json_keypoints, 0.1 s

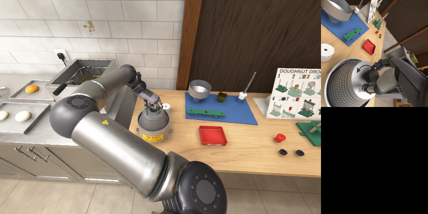R 345 -448 187, 1 0 -100, -98 -19 -1, 44, tips 13 11 105, 20 68 106, 5 68 106, -8 34 54. Base. Head -61 45. Camera 92 -73 646, 35 -62 -71, -87 -49 0
{"arm": {"points": [343.6, -448.6, 307.1, 375.9, -442.4, 187.3, 313.1, -454.4, 186.8], "thumb": [12.7, 11.0, 104.6], "index": [20.2, 67.5, 105.7], "middle": [5.1, 67.5, 105.5], "ring": [-8.3, 34.2, 54.2]}, "base": [0.0, 0.0, 0.000], "head": [-1.059, 0.784]}

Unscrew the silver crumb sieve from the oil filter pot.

{"arm": {"points": [342.3, -447.4, 307.0, 372.2, -460.6, 187.2, 313.9, -434.5, 186.8], "thumb": [12.7, 11.4, 104.6], "index": [20.2, 67.7, 105.7], "middle": [5.2, 67.6, 105.5], "ring": [-8.4, 34.2, 54.7]}, "base": [-0.2, 0.1, 0.000]}
